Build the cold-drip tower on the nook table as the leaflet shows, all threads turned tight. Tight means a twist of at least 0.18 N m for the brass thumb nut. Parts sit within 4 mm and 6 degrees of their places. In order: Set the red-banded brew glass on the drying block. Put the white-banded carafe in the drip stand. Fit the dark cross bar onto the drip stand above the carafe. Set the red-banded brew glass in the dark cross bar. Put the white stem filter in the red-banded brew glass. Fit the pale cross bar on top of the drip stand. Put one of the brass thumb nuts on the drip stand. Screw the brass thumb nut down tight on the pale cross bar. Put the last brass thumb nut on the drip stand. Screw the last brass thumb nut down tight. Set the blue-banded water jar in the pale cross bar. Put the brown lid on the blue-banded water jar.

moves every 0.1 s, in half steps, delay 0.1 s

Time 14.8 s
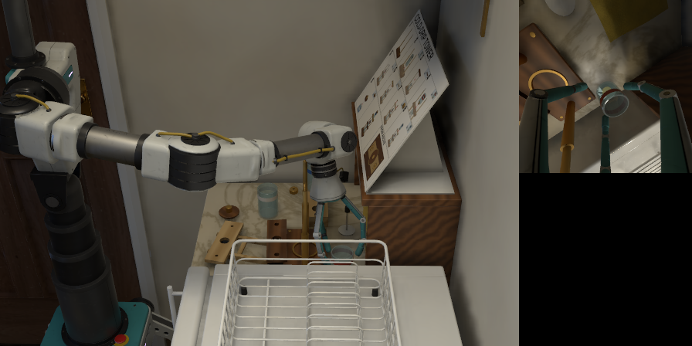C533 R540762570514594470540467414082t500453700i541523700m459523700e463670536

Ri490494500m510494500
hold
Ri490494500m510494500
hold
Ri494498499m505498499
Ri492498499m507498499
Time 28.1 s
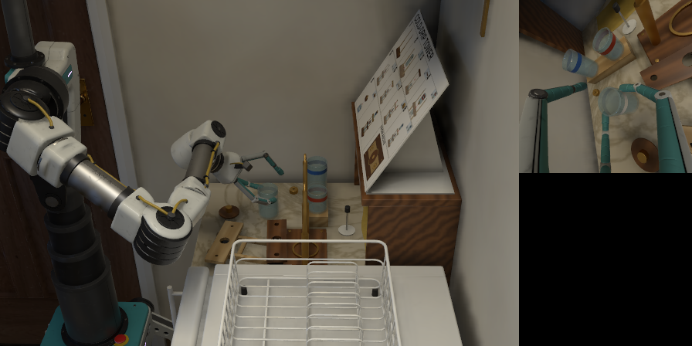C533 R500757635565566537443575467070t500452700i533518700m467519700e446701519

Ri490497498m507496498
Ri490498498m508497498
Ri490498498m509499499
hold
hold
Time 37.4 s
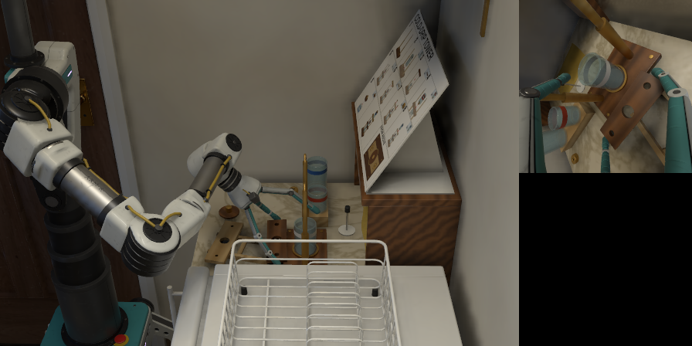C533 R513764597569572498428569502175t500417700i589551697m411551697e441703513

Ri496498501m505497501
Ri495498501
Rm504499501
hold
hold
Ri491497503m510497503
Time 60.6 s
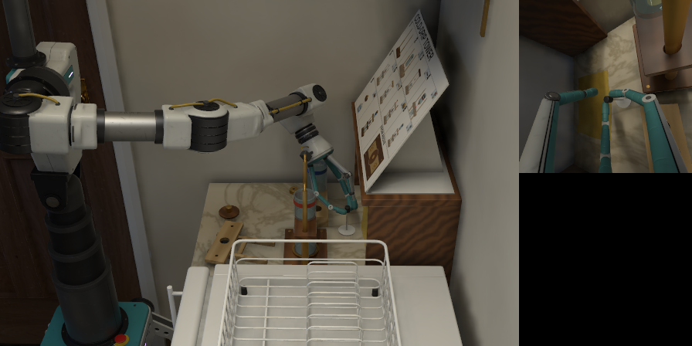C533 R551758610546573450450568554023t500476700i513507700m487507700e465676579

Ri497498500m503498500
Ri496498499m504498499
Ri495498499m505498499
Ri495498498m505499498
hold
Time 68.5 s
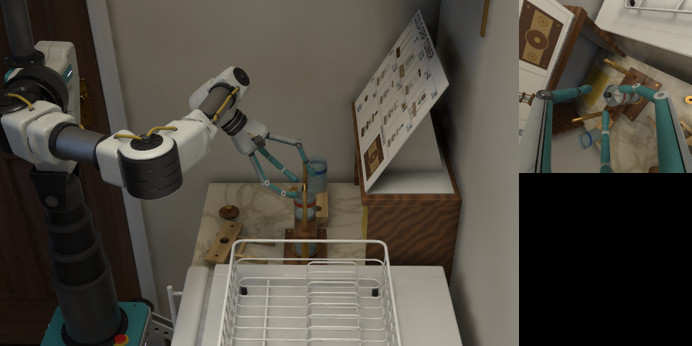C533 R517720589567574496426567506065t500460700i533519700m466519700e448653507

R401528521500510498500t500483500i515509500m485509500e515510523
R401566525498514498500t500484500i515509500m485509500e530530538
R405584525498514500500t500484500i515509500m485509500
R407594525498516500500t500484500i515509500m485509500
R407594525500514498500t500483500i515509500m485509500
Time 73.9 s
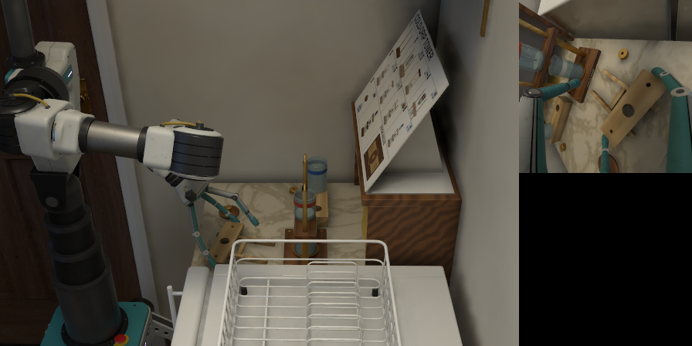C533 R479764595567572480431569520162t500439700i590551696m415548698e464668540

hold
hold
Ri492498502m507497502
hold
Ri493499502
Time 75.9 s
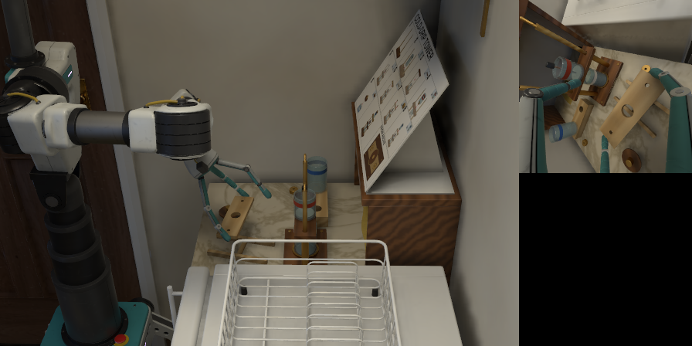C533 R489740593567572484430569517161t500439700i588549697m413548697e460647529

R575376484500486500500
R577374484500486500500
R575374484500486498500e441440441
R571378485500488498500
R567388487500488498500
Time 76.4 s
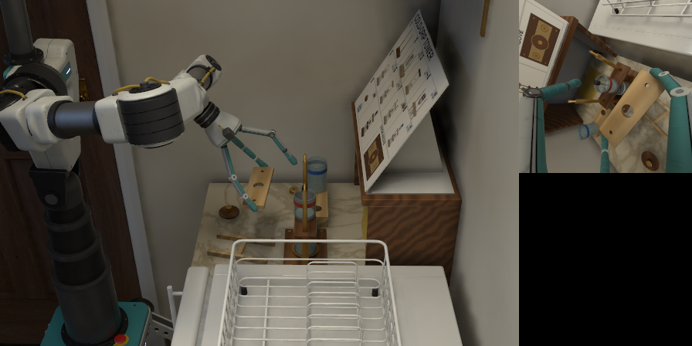C533 R505715590568572490428569510161t500439700i588549697m413548697e449632515

R555406491500490498500
R540428494500492498500
R522458497
hold
R502492502
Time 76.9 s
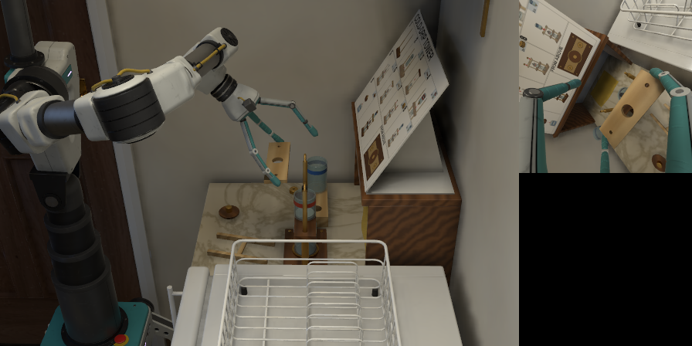C533 R516698588570572495429570505161t500439700i588549697m413548697e442626509

hold
hold
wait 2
R518500501500500502500
R540502500500498504500
R560504499500498506500e512512509
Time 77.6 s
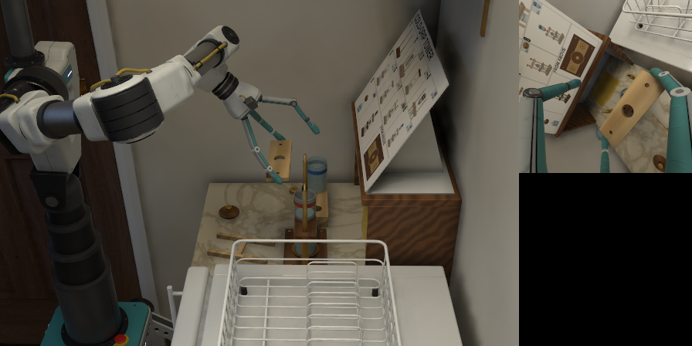C533 R517697588570572495429570505161t500439700i588549697m413548697e442626509

R568506499500498506500e513512511
R564510501500498506500
R554514501
R534520500
R516524501
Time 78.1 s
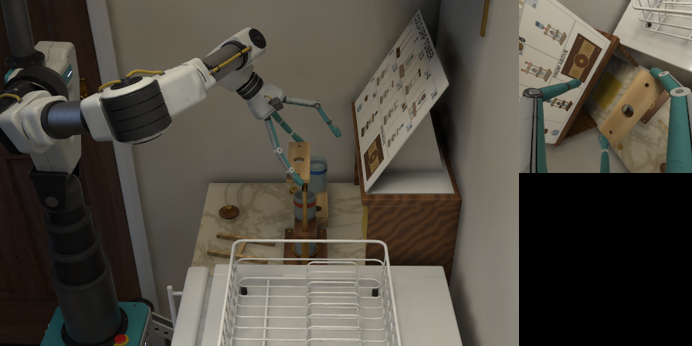C533 R529699588567575496426567504161t500439700i588549697m413548697e445628512

R504516502500500500500
R500508502
hold
hold
hold
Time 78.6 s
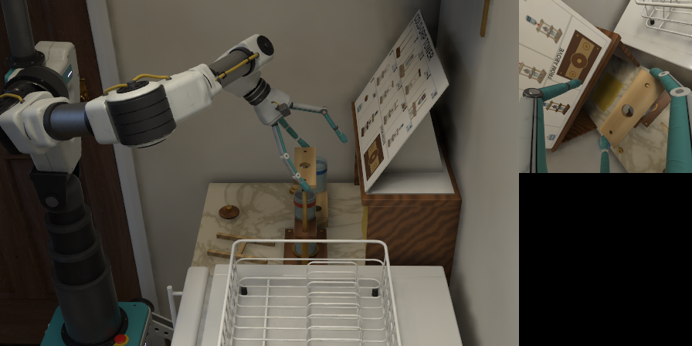C533 R532703588566575496425566504161t500439700i588549697m413548697e446630512

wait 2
R496508502
R496518502
R498526502
R498524502
hold
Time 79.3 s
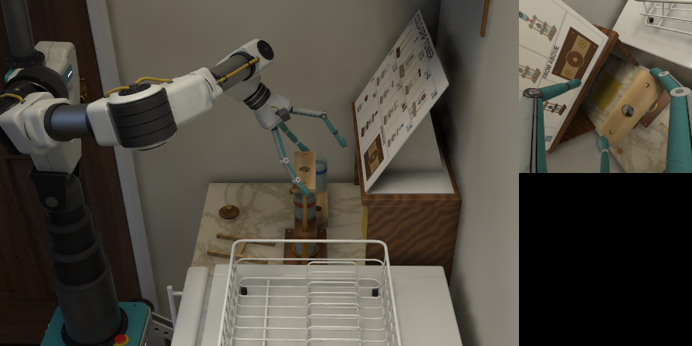C533 R531706588566575496425566504161t500439700i588549697m413548697e447631512

R498506504
hold
hold
hold
R498498502i508504497m492504497
Ri512507494m488507494
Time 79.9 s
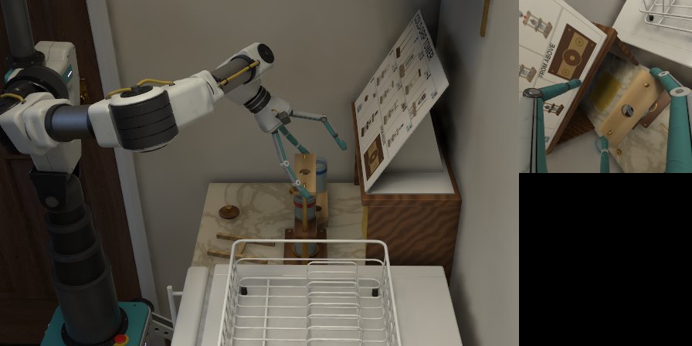C533 R531707588566575496425566504161t500439700i588549697m413548697e447632512

Ri512507494m488507494
Ri512507493m488508493
Ri509506494m492506495
Ri506505496m494505497
Ri503503498m497503498
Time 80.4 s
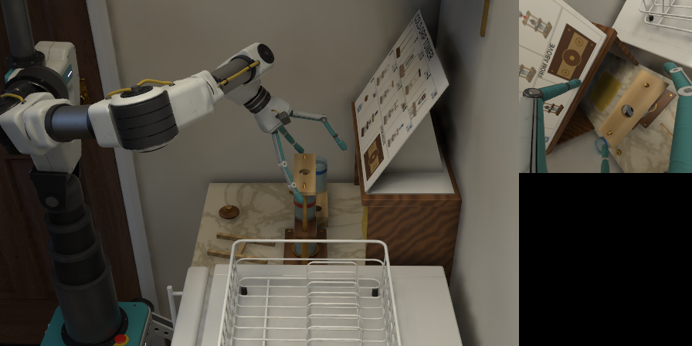C533 R531707588566575496425566504175t500439700i606560687m396559688e447632512

Rm497502498
Rm498502499
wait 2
R490476504t500505500i471483514m530483514
R480456507t500511500i466481514m535480514e486476493
R461442516t500511500i471484510
R449444525t500512500i495498502m504498502
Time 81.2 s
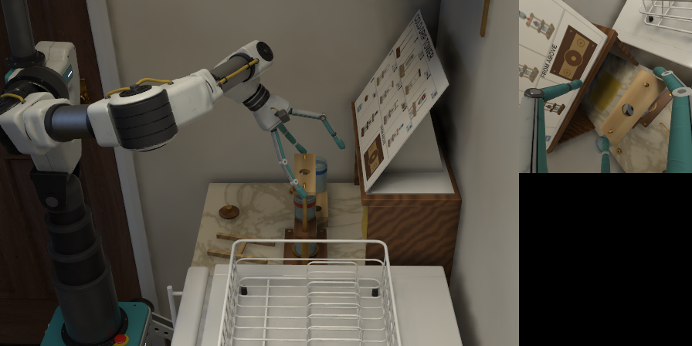C533 R530705588566575496425566504156t500445700i586549697m415549697e447631512

R450462530t500512500i505503500
R461478526t500512500
R467494528500498502500t500512500
R466504536500494502500t500501500i497498501m503498501
R463528554500488502500t500505499i488493503m512493503
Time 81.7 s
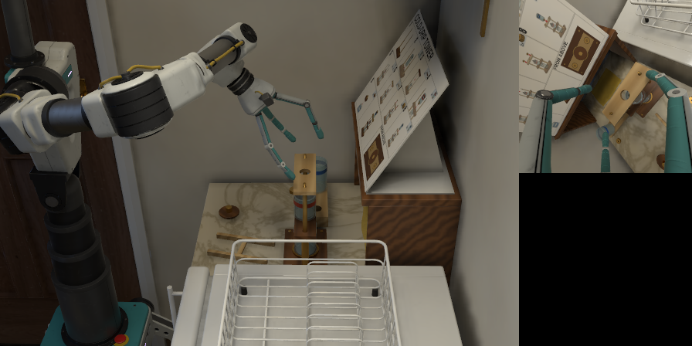C533 R522698592566575496425566504136t500465700i581547699m419547699e445626513

R464552572500482502500t500503500i498499500m502499500e527518529
R472574583500474504500t500505500i497498499m503498499e532528534
R480588587500470504500t500504500i496498498m504497498
R486594585502468504500i491495499m509495499
R488600586502468502500i490494500m510495500
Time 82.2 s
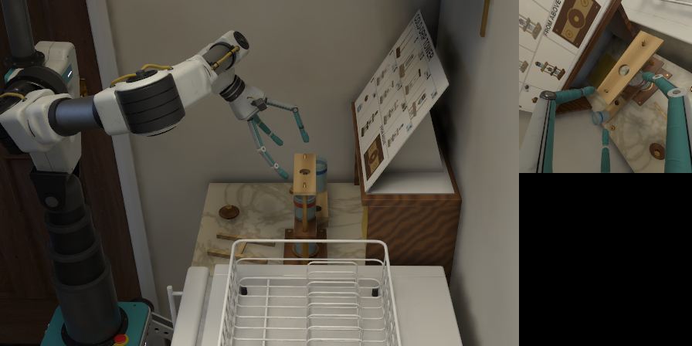C533 R516708606565576504424565494120t500470700i573542700m427542700e451629520

R492602584502468500500i490494500m510494500e536562536
R492602584502466498500i489494500m511494500
R492602586502466498500i490494500m510494500
R492600584502466498500i490494500m510494500e528568535
R492602584502468496500i490494500m510494500e528568541
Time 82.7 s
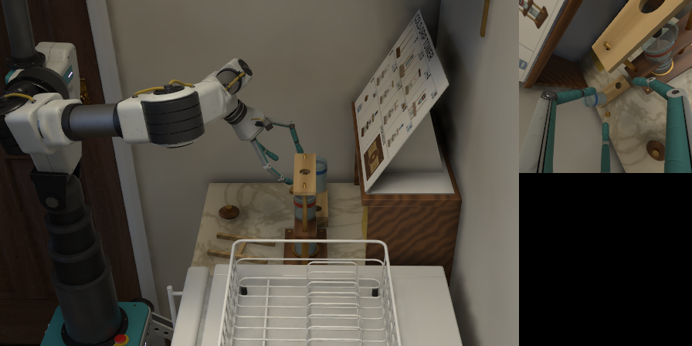C533 R514729624561576519427564477093t500472699i556533699m444533699e458641528

R492602584504468496500i490494500m510494500e524570541
R492604584504468494500i490494500m510494500e522578543
R492602584504468494500i490494500m510494500e520574547
R492598582504468492500i490494500m510494500
R492592576502472492500i490494500m510494500
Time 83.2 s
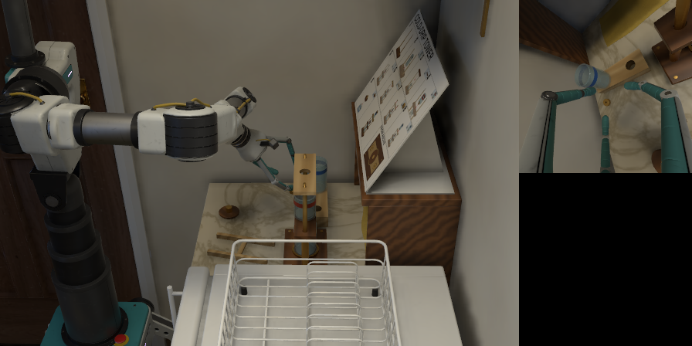C533 R513750641557574534435567463068t500472699i541523699m459523699e464656537

R493576562502476492500i490494500m510494500
R494556546502482494500i495497500m505497500
R495532528t500509498i490495498m509495498
R497514514t500499500i498499500m502499500
Rt500500501i497499500m503499500
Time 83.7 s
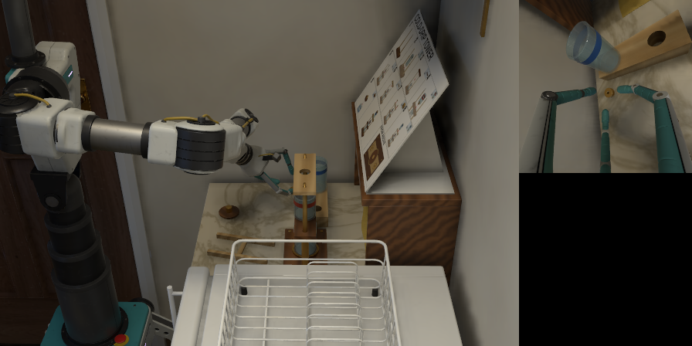C533 R512765654554571544445570455047t500474699i527516699m472516699e465668545

Rt500495501i500500501
Rm501499500
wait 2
R506508508e502504510
R515520515500500498500e503510520
R523532521
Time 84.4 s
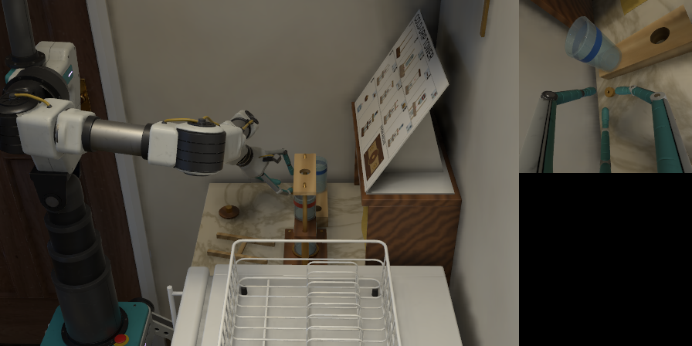C533 R512766654554571545445570455044t500472699i525514699m475514699e465668545

R527536525
R525532523
R521526519
R511516513
hold
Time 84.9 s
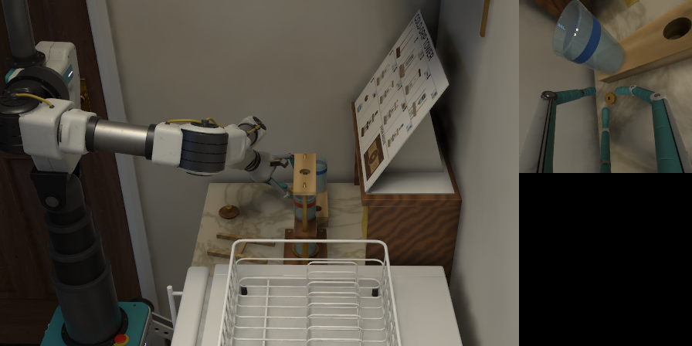C533 R517772659555571545446571455044t500472699i524514699m475514699e466673551

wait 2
Rm500501501
R500498502
R500496502
Ri500501500
Rm500501500
R498498502
Rm500501500
hold
Ri495497501m505497501
Rm504498502
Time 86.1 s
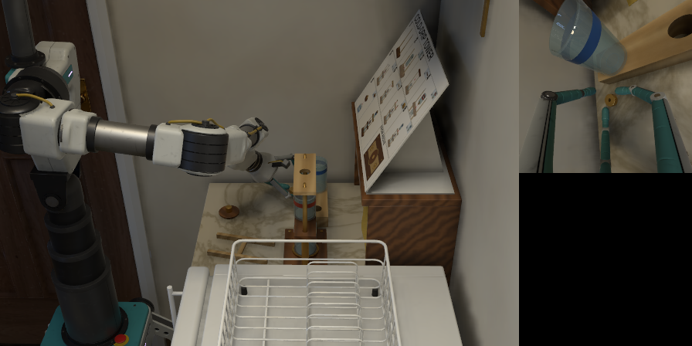C533 R518773659555571545446571455044t500472699i524514699m476514700e466673552

Ri495497500m505497501
Ri493496499m507496499
Ri494496499m507496498
Ri494496499m506496498
Ri493497499m509495497
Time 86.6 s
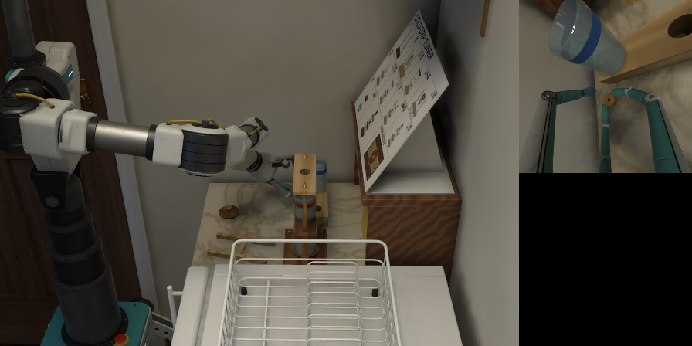C533 R518773659555571545446571455033t500472699i517509700m482510700e466673552

Ri492498499m510496497
Ri491499499m511497497
Ri489500498m512499497
Ri486501497m512500497
Rm513501497
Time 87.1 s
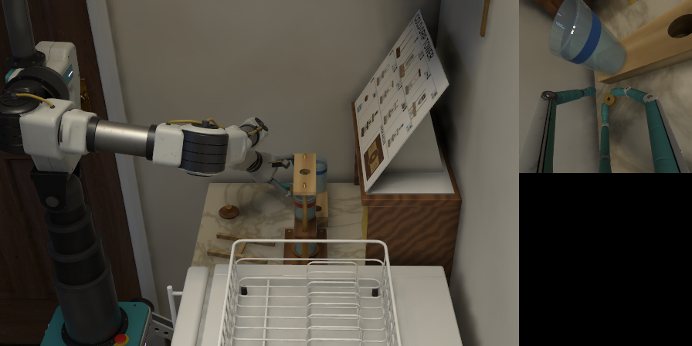C533 R518773659555571545446571455031t500472699i518509701m484508700e466673552

hold
hold
R498478502
R498454500500502500500e502466494
R496424494500506500500e503444486
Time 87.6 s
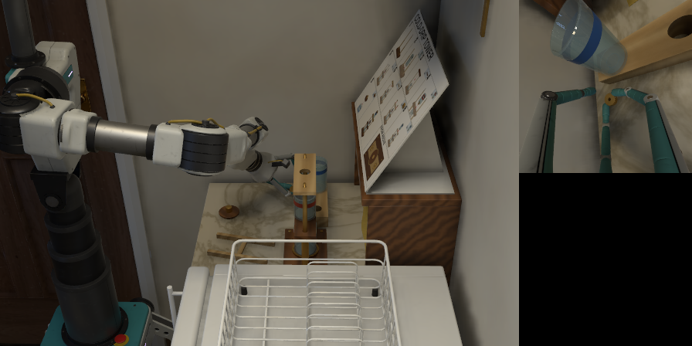C533 R518772659555571545446571455032t500472699i517510701m485510700e466673552

R495404488498512502500e503432484
R493392478498518504500e501426482
R491384472498522504500e497422478
R490380467498526504500e495420480
R488378463498528504500e491420478
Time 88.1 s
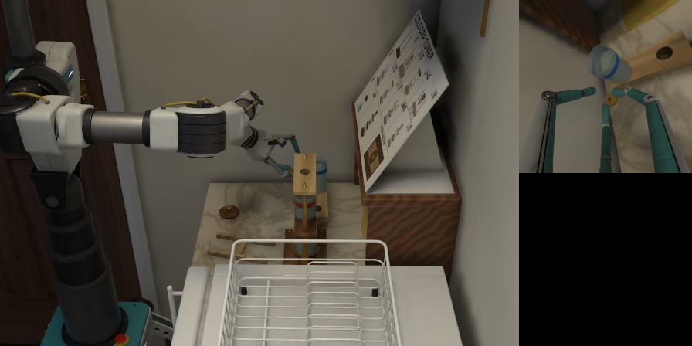C533 R517752655558572539440570460032t500472699i517510701m485510700e466660549

R490382457498530504500e489424477
R492384452498530504500e485426473
R497390444498530502500e484434467
R499396434498530502500e480436463
R504404426498528500500e476440457
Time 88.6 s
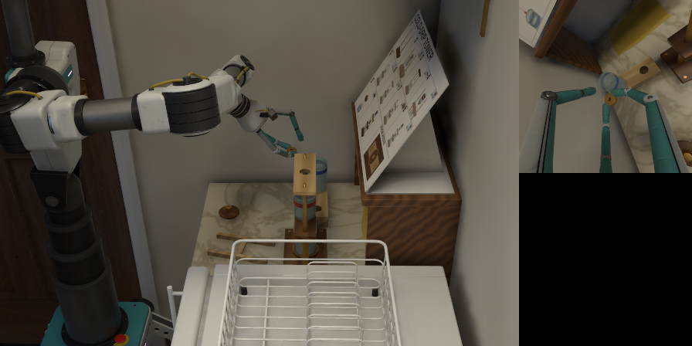C533 R516729644563573526432568473032t500472699i517510701m485510700e464645544

R506408418498528500500
R510416410498528498500
R513424407498528498500
R517428401500528496500
R515430401500526496500e461464434
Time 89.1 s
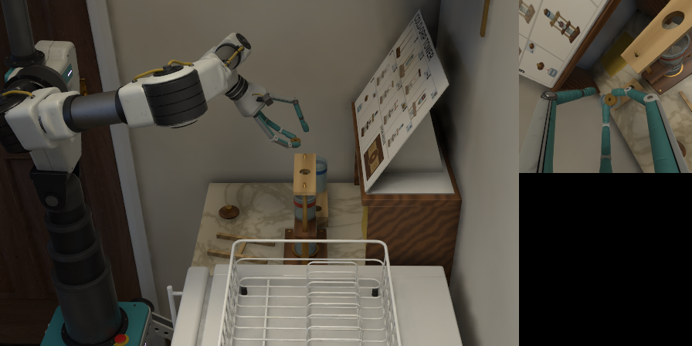C533 R519712626567573512428568486032t500472699i517510701m485510700e459634534

R513432403500524496500e461466442
R512438411500524496500
R510450428500520496500
R509462448500514496500
R505476470
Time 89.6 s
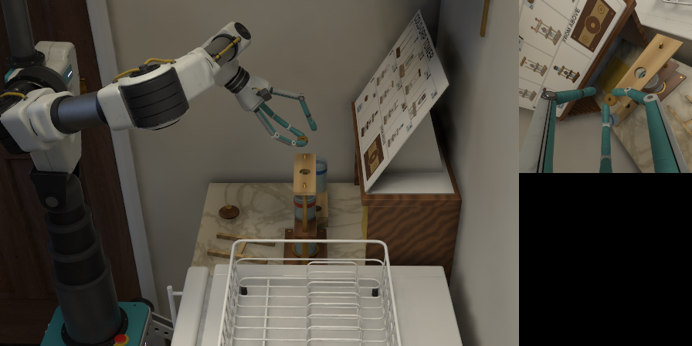C533 R522700606570571502429570498032t500472699i517510701m485510700e451627522

R503486488498504498500
hold
hold
hold
hold
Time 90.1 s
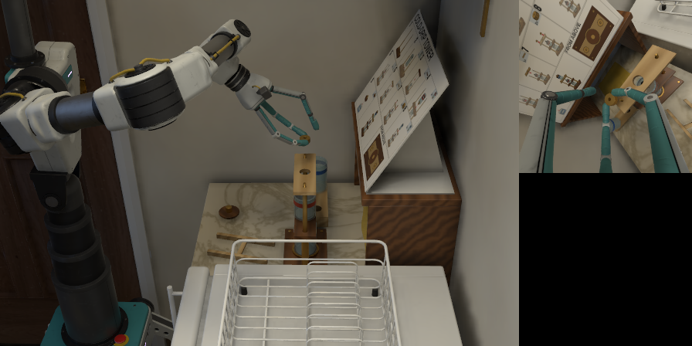C533 R523698604571570500430571500032t500472699i517510701m485510700e450626520

hold
R498514504498500500500
R498530504
R498542506496500500500
R498542504
R498534504
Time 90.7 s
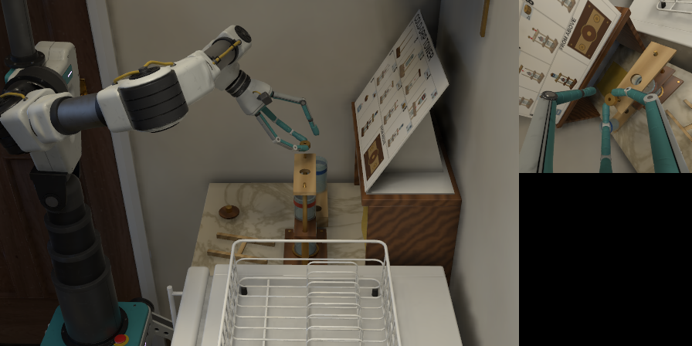C533 R523703604571570499430571499032t500472699i517510701m485510700e451628521

R498526504
R498514504
hold
hold
hold
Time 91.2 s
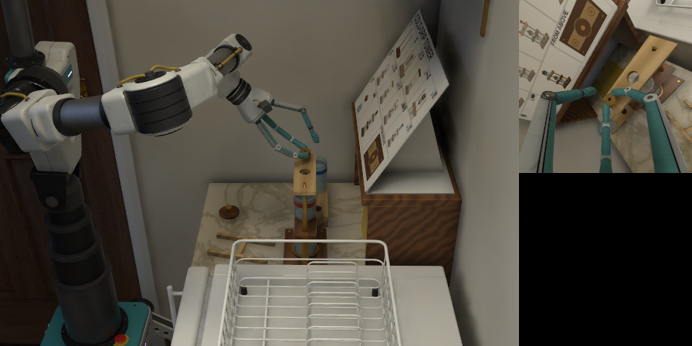C533 R523707604571570498430571499032t500472699i517510701m485510700e453631522

hold
R498498502
hold
hold
R498504502e500498502
R498508502
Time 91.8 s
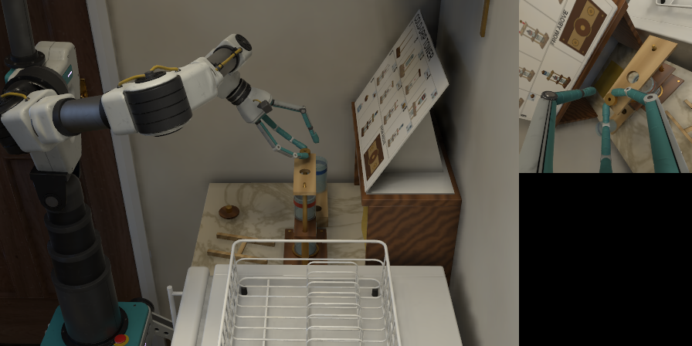C533 R523707604571570499430571499032t500472699i517510701m485510700e453631522

hold
R498504502
hold
hold
hold
Ri506504500m494503500
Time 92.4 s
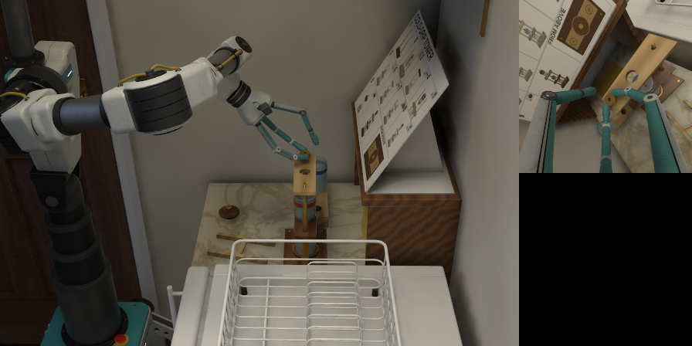C533 R523709604571570498430571499032t500472699i517510701m485511700e453630522

Ri505503500m495503499
Ri505503500
Ri505502500m494503500
Ri503501499
Rm496501500
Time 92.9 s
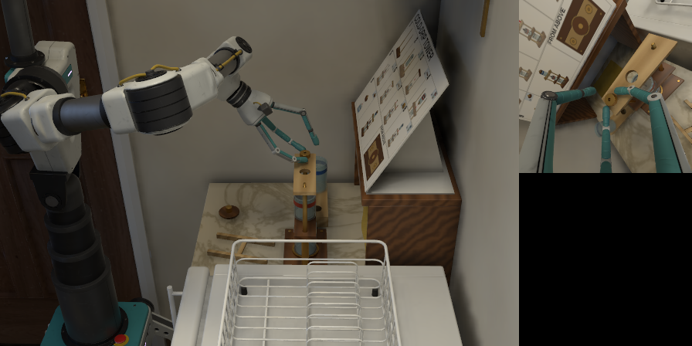C533 R523709604571570499430571499042t500472699i524514701m478515700e453630522

hold
Ri500500499
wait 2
R490478504498498502500t500502499i497498499m502498499
R482458503492494504500t500507499i490494498m509494498
R482448503471470511500t500502500i497498500m502498500
R486456503449444520500t500498501i503502501m498501501
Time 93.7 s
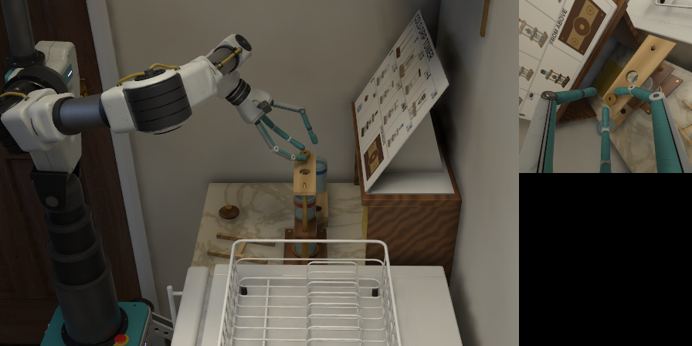C533 R522707604570571498429570497037t500475699i521512699m478513698e452629522

R496470502433420527500
R502482502426408530500
R506490502426402530500
R506494502430398531500
R506496502434394531500e505502510
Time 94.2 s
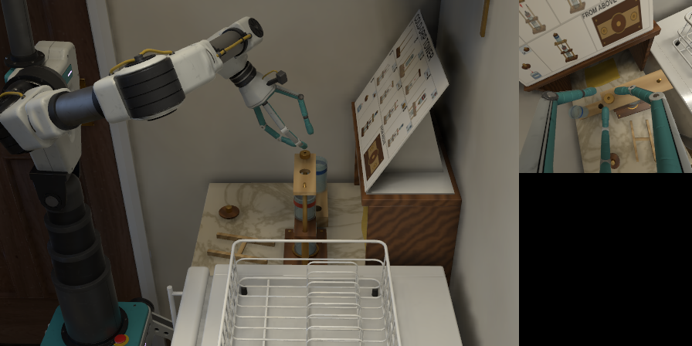C533 R520701604558581499436545437042t500473699i523513700m476514699e450623523

R506498502438390531500
R506498502442388529500
R508498502448386529500
R508498502452384530500
R508498500456382530500
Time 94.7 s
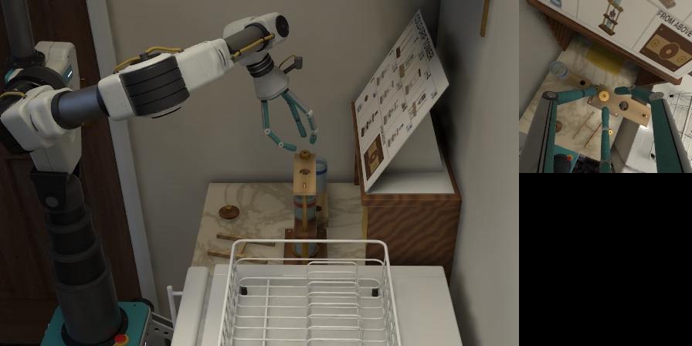C533 R521702604541591499497500400042t500473699i524514700m476514699e452624526

R508498502462380530500
R506500502466378530500e521526525
R508500502473378529500
R508500502477376529500
R508500502483376529500
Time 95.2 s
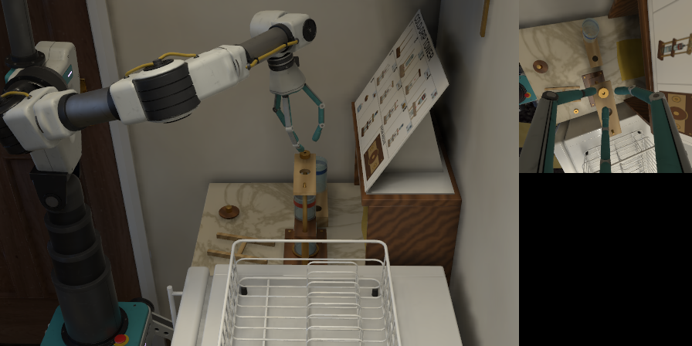C533 R522703604521598499573484433042t500473699i524514700m476514699e456629531

R508500500487378529500
R506500502493392526500
R504500502497412520500
R500500502499442512500
hold
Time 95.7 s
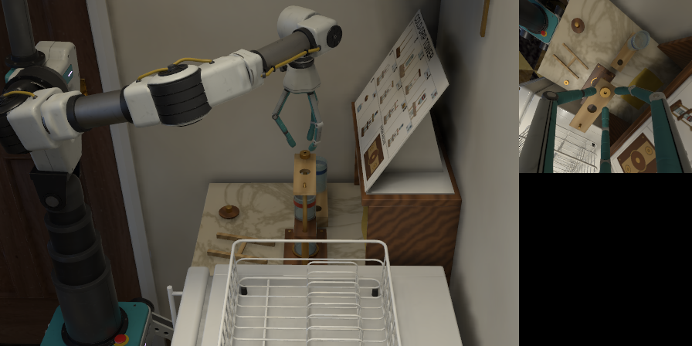C533 R522703604502600500600498507042t500473699i524514700m476514699e460635538

R498498502
hold
hold
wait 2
R498512502
R498526502
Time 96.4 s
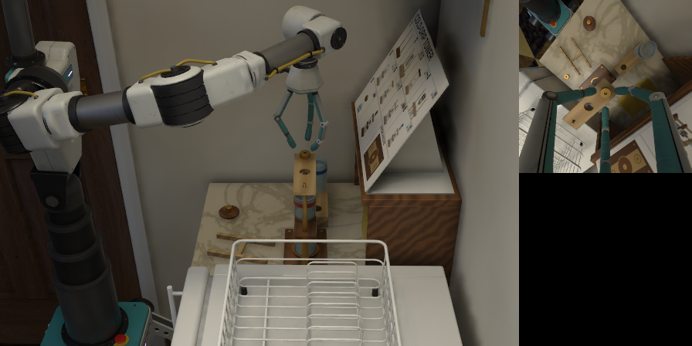C533 R522703604500600500598500520042t500473699i524514700m476514699e461636539

R498538502
R498536502
R498526502
hold
hold
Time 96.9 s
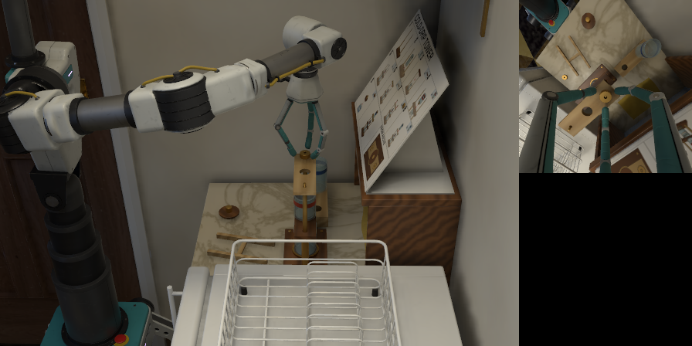C533 R522709604500600500598500520042t500473699i524514700m476514699e462639538

hold
hold
Rt500505501i494497501m505497501
hold
Rt500506500i494496500m506497500
Rt500508499i494496499m507496499
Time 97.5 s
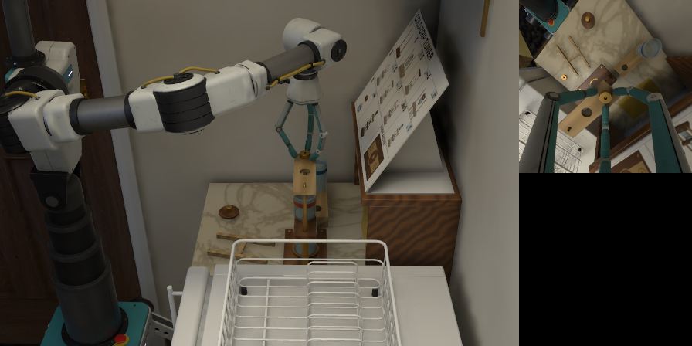C533 R522710604500600500598500520034t500477700i519511701m480512700e462640538

hold
hold
Rt500505500i497498500m503498500
Rt500507499i495498499m505497499
Rt500508498i493497498m507496499
R498498502t500509497i492496497m508496498
Rt500509497
Rt500509497i492495497m509495497
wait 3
R500500502
hold
hold
R498500502498518498500
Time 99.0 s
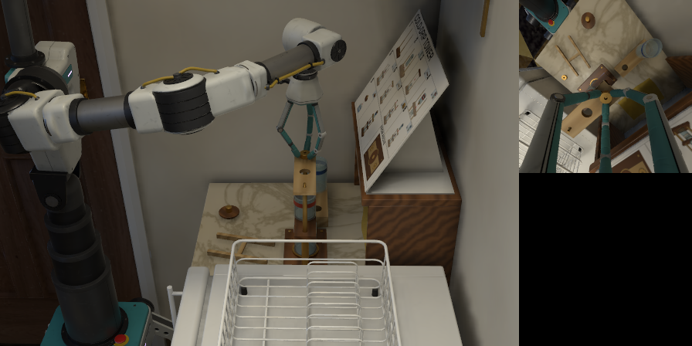C533 R522710604500600500598500520021t500484700i515508700m486509700e462640538

R498500502498542498500e498492502
R500500502500580500500
R500500502500610500500
R500500502500630500500
R500500504500640498500
